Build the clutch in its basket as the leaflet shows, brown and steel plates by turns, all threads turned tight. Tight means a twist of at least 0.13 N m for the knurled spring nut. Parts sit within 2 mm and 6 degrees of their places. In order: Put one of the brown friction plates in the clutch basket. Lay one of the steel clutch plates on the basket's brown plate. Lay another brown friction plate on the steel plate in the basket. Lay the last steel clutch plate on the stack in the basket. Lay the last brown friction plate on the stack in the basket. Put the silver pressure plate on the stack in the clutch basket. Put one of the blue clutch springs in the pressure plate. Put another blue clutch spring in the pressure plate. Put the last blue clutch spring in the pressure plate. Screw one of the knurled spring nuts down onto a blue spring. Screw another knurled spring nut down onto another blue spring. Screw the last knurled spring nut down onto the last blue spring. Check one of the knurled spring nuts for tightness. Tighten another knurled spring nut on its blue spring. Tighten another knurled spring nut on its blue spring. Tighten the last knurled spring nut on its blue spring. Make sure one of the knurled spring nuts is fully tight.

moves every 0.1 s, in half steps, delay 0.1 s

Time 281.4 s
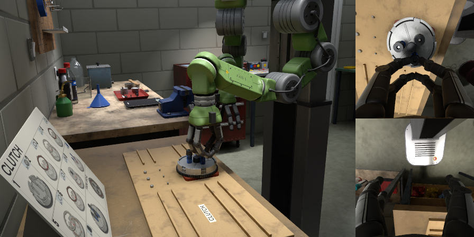C514 R550590574500600500537500407126t518426647i518574647m482574647r482426647e575550643 L518581468500600500590500543012t520514646i518486646m482495643r482504643e584540501

Li503540474
Li503540474
Li503540474
Lt499482492i502526487m500520489r500480489
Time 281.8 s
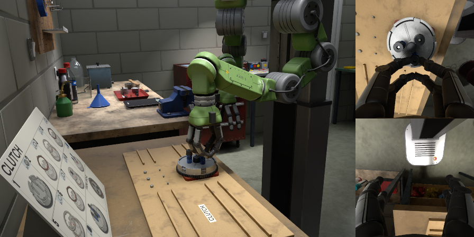C514 R550590574500600500537500407126t518426647i518574647m482574647r482426647e575550643 L518581468500600500590500543012t519514646i518486646m482495643r482504643e584540501

Lt500497499i500505499m500504499r500496499
Lt500501500i500499500m500499500r500501500
Lt500501500i500499500
Lt500501499i500499499m500499499r500501499
Lt500502499i500498499m500498499r500502499
Lt499505500i500496500m500491501r500509501
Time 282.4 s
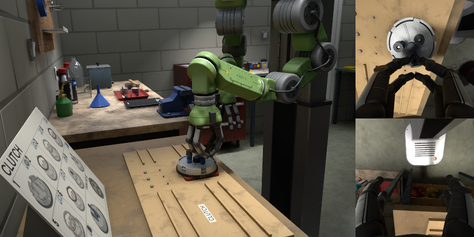C514 R550590574500600500537500407126t518426647i518574647m482574647r482426647e575550643 L518581468500600500590500543018t520517646i518483646m482492643r482507643e584540501

Lt499506500i500495500m500490502r500511502
Lt499503501i500497500m500490503r500511503
Lm500493502
Lr500504502
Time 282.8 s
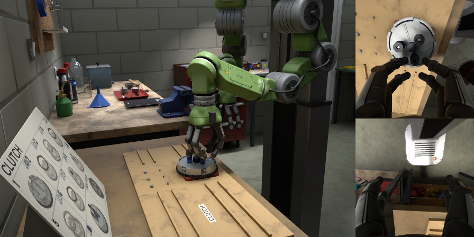C514 R550590574500600500537500407126t518426647i518574647m482574647r482426647e575550643 L518581468500600500590500543027t519522646i518479646m482482645r482518645e584540501

hold
hold
L500480500500504500500t500501500i500499500m500498500r500502500
L497462500500512500500r500502500
L486462501501538502500
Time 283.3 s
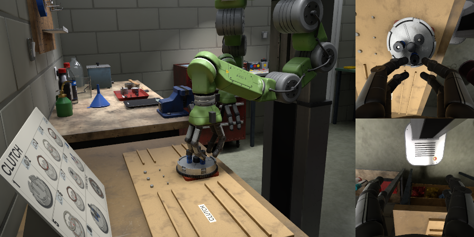C514 R550590574500600500537500407126t518426647i518574647m482574647r482426647e575550643 L518580468501600500591500542026t518521646i518479646m482480646r482521647e584539501

L475472503500568500500
L464482504500586500500
L460490507500590500500e467496489
L459496508500590500500e470492492
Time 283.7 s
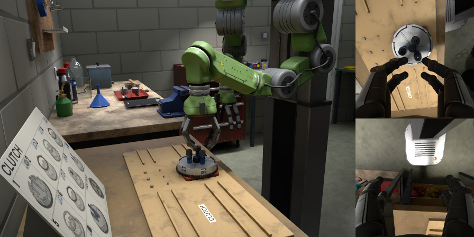C514 R550590574500600500537500407126t518426647i518574647m482574647r482426647e575550643 L513574468500600500600500502028t518522646i518478646m482478646r482522647e579536499

L461500511500590500500e472492496
L465508513501590502500e476496498
L471516514501584502500e482500499
L480518510500562500500e490506500
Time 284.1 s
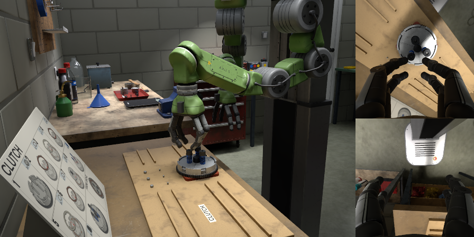C514 R550590574500600500537500407126t518426647i518574647m482574647r482426647e575550643 L505574471501600500581500442028t518522646i518478646m482478646r482522647e573535497

L490516507498540501500
L498510504500520503500
hold
hold
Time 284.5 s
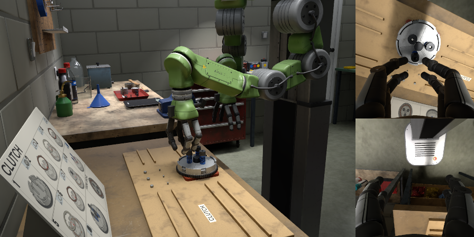C514 R550590574500600500537500407126t518426647i518574647m482574647r482426647e575550643 L502578472500600500558500419028t518522646i518478646m482478646r482522647e571536498

L502498499
L502500499
L503506498
L503514498
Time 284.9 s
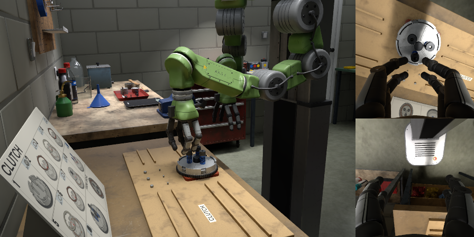C514 R550590574500600500537500407126t518426647i518574647m482574647r482426647e575550643 L502578472500600500558500418028t518522646i518478646m482478646r482522647e572537498

L504516499
L503514500t500497500i500502500m500502500r500497500
Lt500495500i500504500m500504500r500495500
L500502500r500495500
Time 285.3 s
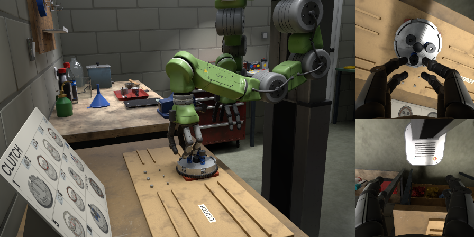C514 R550590574500600500537500407126t518426647i518574647m482574647r482426647e575550643 L502581472500600500558500418026t518521646i518479646m482479646r482521647e572538498

L500500500500502500500t500495500i500504500m500504500r500495500
Lt500495500i500504500m500504500r500495500
Lt500495500i500504500r500495500
L503500500500502500500t500498500i500499500m500504500r500495500
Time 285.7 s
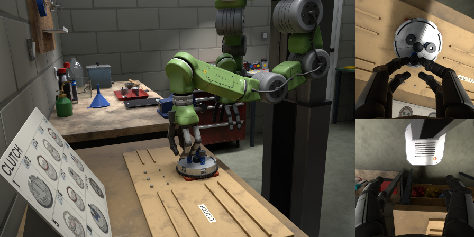C514 R550590574500600500537500407126t518426647i518574647m482574647r482426647e575550643 L502581472500600500557500418017t518515647i518482647m482483646r482515647e572539498

Lt500501500m500504501r500495500
L501502502500502500500
L500502503500508500500m500504500
L500500503500516500500t500492497i500509497m500508496r500491496
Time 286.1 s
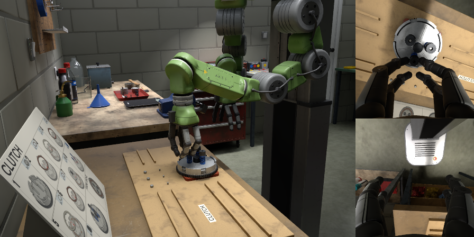C514 R550590574500600500537500407126t518426647i518574647m482574647r482426647e575550643 L502582472500600500556500417019t518516647i518481646m482487647r482510647e572539498

L500498503500520500500t500481492i500525489m500523488r500476487
L500498503500522500500t500472485i500537479m500534477r500465476
L500498503500524500500t500471483i500539476m500533477r500467476
L501498504500524500500t500471483i500539476
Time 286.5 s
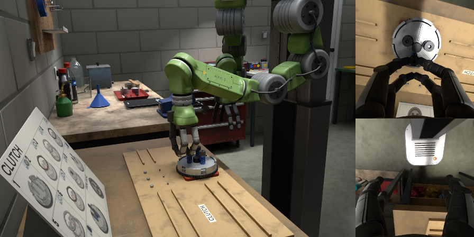C514 R550590574500600500537500407126t518426647i518574647m482574647r482426647e575550643 L502582473500600500543500410012t519513646i518484646m482494644r482503644e572539498

L499498506500524500500
L499498506500524500500
L501498504500516500500
hold
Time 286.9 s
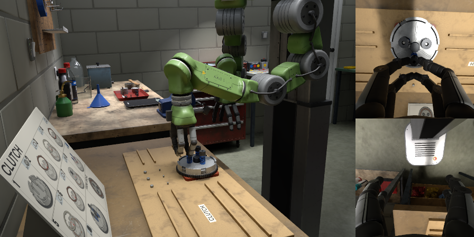C514 R550590574500600500537500407126t518426647i518574647m482574647r482426647e575550643 L502582473500600500528500404012t519512646i518484645m482494644r482503644e571540498

hold
hold
hold
hold
